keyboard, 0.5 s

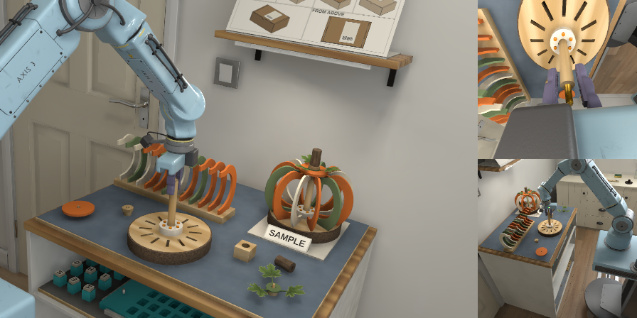R -95 450 1014, 0 100 0, -27 0 -96, 26. Base. Camera 610, 4 34 94, 99 -12 0

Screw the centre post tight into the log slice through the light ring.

> a12 s5 q63
